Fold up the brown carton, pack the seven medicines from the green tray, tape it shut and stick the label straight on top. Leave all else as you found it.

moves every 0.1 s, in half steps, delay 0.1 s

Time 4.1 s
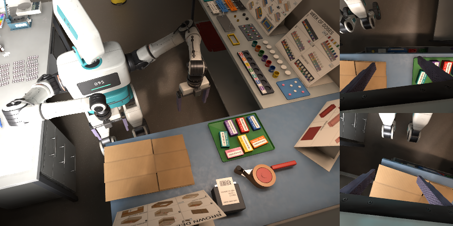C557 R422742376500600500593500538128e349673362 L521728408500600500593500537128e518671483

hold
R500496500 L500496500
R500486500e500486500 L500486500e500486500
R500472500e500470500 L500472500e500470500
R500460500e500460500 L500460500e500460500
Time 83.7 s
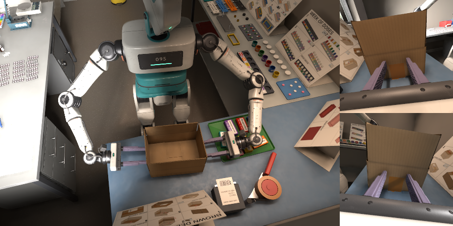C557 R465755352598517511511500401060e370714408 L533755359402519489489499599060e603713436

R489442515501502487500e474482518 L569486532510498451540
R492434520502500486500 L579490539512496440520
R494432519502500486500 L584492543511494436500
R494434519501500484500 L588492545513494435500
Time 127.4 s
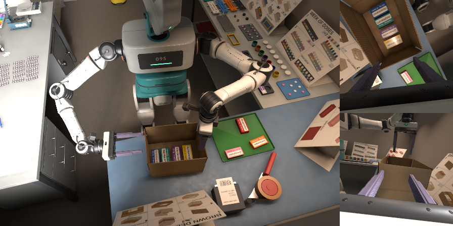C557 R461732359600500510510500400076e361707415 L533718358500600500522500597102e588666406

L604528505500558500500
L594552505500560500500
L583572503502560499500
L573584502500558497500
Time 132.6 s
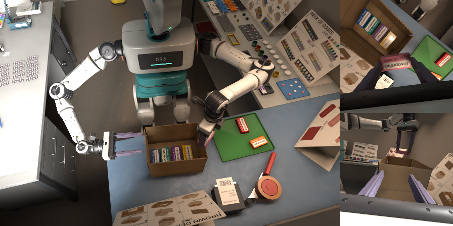C557 R461732359600500510510500400076e361707415 L531715356501600500552500586087e585664404

L374504491500458503500
L374504491500458503500
L375504493498460501500
L382504493498462501500
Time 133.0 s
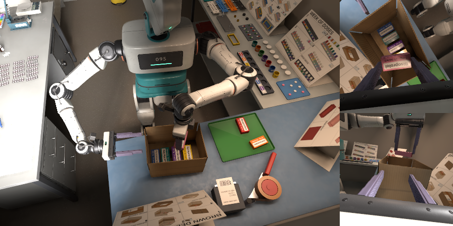C557 R461732359600500510510500400076e361707415 L503716355500600501522499598087e565662394

L394502492498464501500
L409502493498470501500
L428502495498478501500
L460500496498488501500
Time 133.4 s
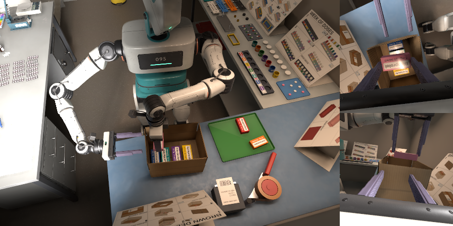C557 R461732359600500510510500400076e361707415 L479716353501600500496500600087e543661391

L489500498
hold
hold
hold
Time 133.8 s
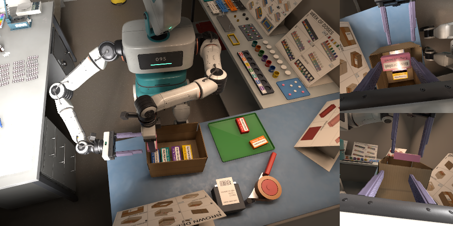C557 R461732359600500510510500400076e361707415 L474717353500600500490500600087e538661391

hold
L500524500
L500552500500498500500
L502572499
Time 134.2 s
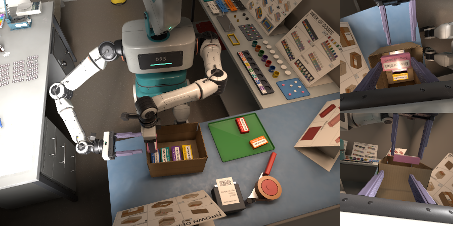C557 R461732359600500510510500400076e361707415 L474720353500600500490500600087e539662391

L502584499
L500596500
L500602500
L500604500
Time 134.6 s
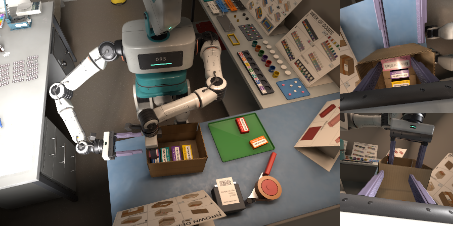C557 R461732359600500510510500400076e360707415 L474739353500600500489500599087e540671389

L500602500
L498582501
L500556500
L500528500
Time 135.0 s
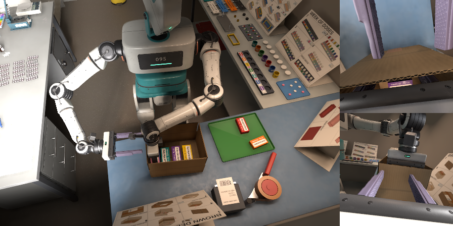C557 R461732359600500510510500400076e360707415 L474759353500600500489500599087e540682389

hold
hold
L500500500500500500518
hold
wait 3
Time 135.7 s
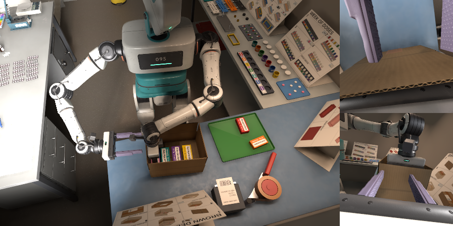C557 R461732359600500510510500400076e360707415 L474761353500600500489500599087e539684389

hold
L500496500
L500470500
L500438500
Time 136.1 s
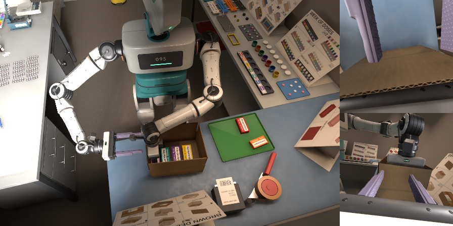C557 R461732359600500510510500400076e361707415 L474761353500600500489500599105e540684389

L499410498
L500394500
L500380500
L504376502
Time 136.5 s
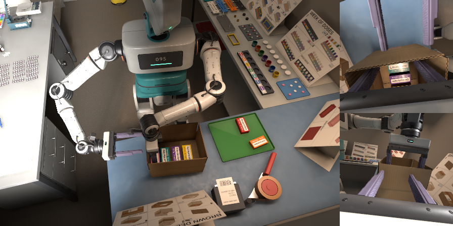C557 R461732359600500510510500400076e361707415 L474743353500600500489500599105e540674389

L525392512
L554418521e554450511
L587456534502498499500
L610488545
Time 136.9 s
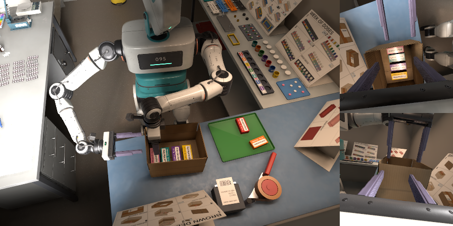C557 R461732359600500510510500400076e361707415 L480720355500600499490501599105e546662391

L621502549503498500500
L623500550503496500500
L625500552
L623500550502498499500
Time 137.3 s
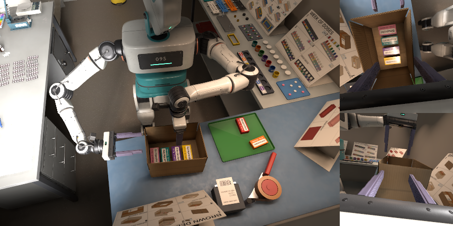C557 R461732359600500510510500400076e361707415 L505718365500600500487500599105e573662397

L623500550502498499500
L622500551502498499500
L622506551502498499500
L621516549502498499500
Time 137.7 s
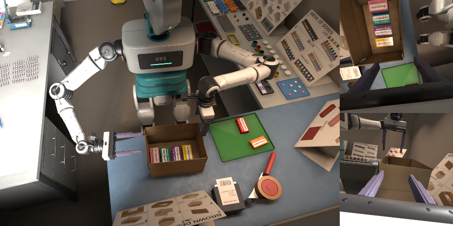C557 R461732359600500510510500400076e361707415 L532717376499600499486501599105e596664413

L617536547e567524602
L613554545503498498500
L606566543502496499500
L600572542
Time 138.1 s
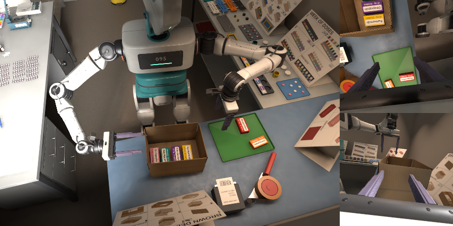C557 R461732359600500510510500400076e361707415 L558724386500600499485500599105e612670436

L599576540502498499500
L598576538
L593572537500498497500
L583566534499496498500
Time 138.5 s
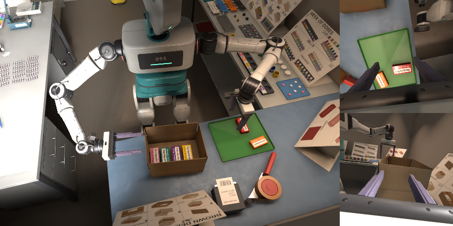C557 R461732359600500510510500400076e361707415 L579741394499600500483500599105e618677459

L567560529
L548552520
L527530510
hold
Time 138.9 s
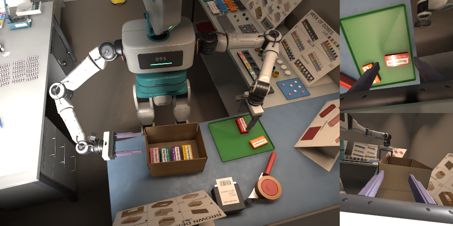C557 R461732359600500510510500400076e361707415 L594754400500600500481500598105e619678471

L500500500
hold
L500502500
L500516500
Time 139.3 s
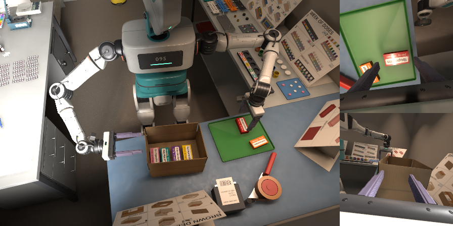C557 R461732359600500510510500400076e361707415 L596755401500600500481500598105e619678472

L500530500
L499540498
L499544498
L500540500
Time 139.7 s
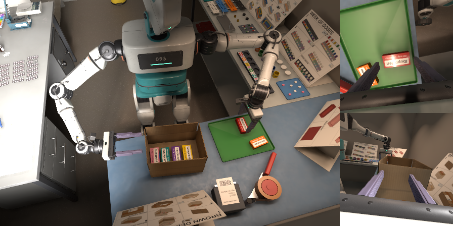C557 R461732359600500510510500400076e361707415 L595761401500600500481500598105e619678471

L500530500
L500516500
hold
hold
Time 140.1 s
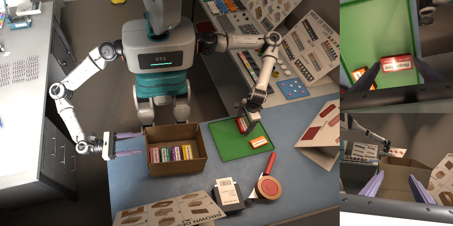C557 R461732359600500510510500400076e361707415 L595768401500600500481500598105e619679469

hold
L500500500500500500497
hold
hold
L500500500500500500497
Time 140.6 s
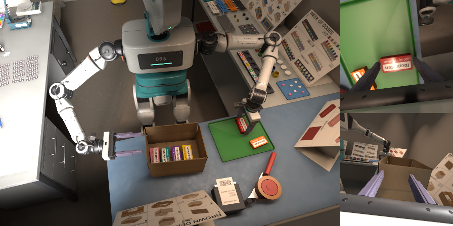C557 R461732359600500510510500400076e361707415 L595768401500600500481500598102e619679469

hold
L500500500500500500497
hold
L500500500500500500497
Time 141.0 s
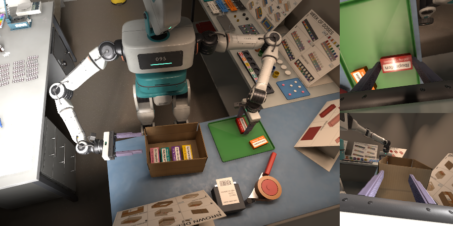C557 R461732359600500510510500400076e361707415 L595768401500600500481500598096e619679469

hold
L500500500500500500497
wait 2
L500482500
L500452500500500500497
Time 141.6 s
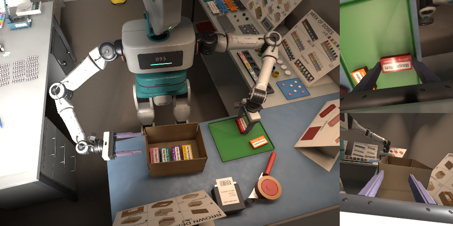C557 R461732359600500510510500400076e361707415 L595768401500600500481500598091e619679469

L488424494
L470410485
L444408473501502502500
L421412461
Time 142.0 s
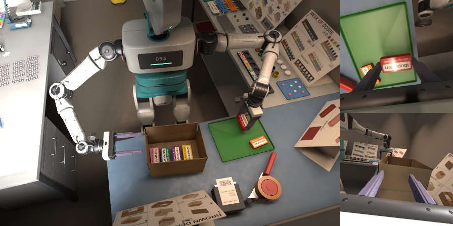C557 R461732359600500510510500400076e361707415 L592753399500600499481501598090e619678470

Re500500500 L409416454502504499500e493484404
L403420453
L403420453500502500500
L403422453501502502500
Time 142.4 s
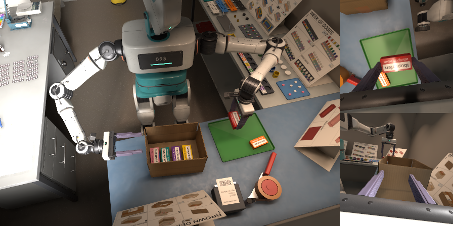C557 R461732359600500510510500400076e361707415 L574734390501600500483500599090e617675451

L401426450501504502500
L395436449e446460396
L389456446498502501500e435460401
L385478444498504501500
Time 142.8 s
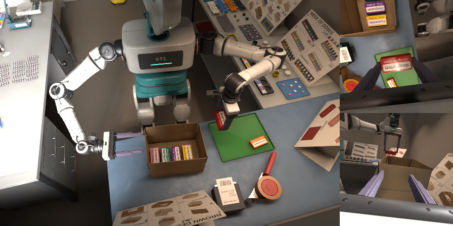C557 R461732359600500510510500400076e361707415 L552718380500600501485499599090e607667427

L382494441
L378502439498502501500
L382506441498502501500
L390506445498504501500
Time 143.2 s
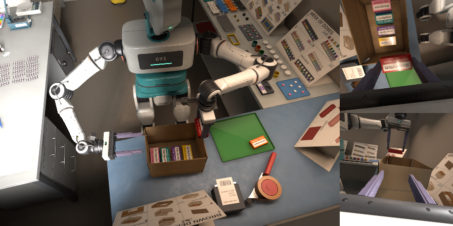C557 R461732359600500510510500400076e361707415 L526715367500600501487499599090e588663406

L405506452
L420506459
L446504472498502501500
L476502487
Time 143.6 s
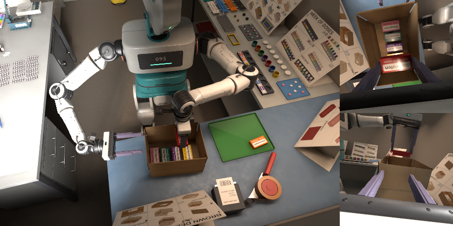C557 R461732359600500510510500400076e361707415 L504716357500600501489499599090e567662395

hold
hold
L500500500498500501500
hold
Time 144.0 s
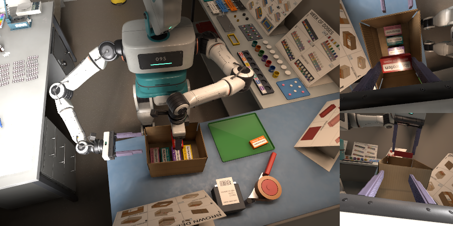C557 R461732359600500510510500400076e361707415 L501717356500600501489499599090e564662394

hold
L502500499
L502504499
L500524500
L500550503
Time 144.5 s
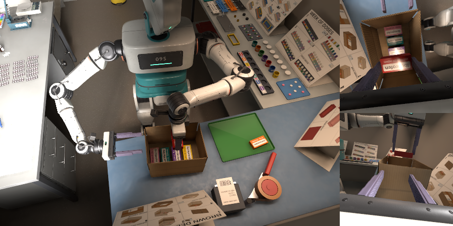C557 R461732359600500510510500400076e361707415 L501717356500600500489500599090e565662394

L500570503
L500582500
L500592500
L500600500e503544498
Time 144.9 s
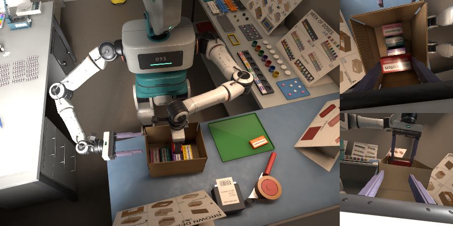C557 R461732359600500510510500400076e361707415 L501731356500600500490500599090e566669394

L500604500e500544497
L500600500
L499580498
L499556498
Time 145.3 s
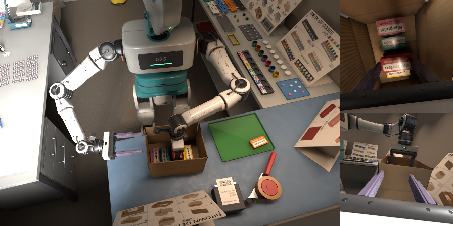C557 R461732359600500510510500400076e361707415 L501753356500600500489500599090e566679393

L500528500
hold
L500500500
hold
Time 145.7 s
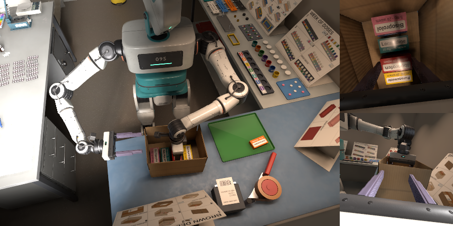C557 R461732359600500510510500400076e361707415 L501761356500600500490500599090e566683393

L500500500500498500511
hold
L500500500500500500500
hold
hold
